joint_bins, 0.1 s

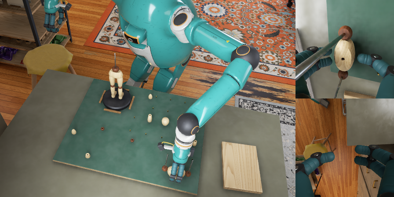R joints 139 81 -89 118 117 -90 34, 423 -198 256, 1 0 -100, 86 51 1, 35, tips 0 -27 129, 12 26 131, -12 25 131. L joints 84 105 -80 93 -85 56 -138, 487 562 46, 20 11 -97, -84 -49 -22, 45, tips 0 32 130, 12 -30 130, -12 -31 131. Torso joints 389. Base. Camera 940 777 990, -51 -42 -75, -68 73 5

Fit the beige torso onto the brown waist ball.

128 128 128 128 128 128 128 71 128 128 128 128 128 128 128 128 128 130 127 124 127 128 127 128 91 128 128 128 128 128 128 128 128 128 128 128 128 128
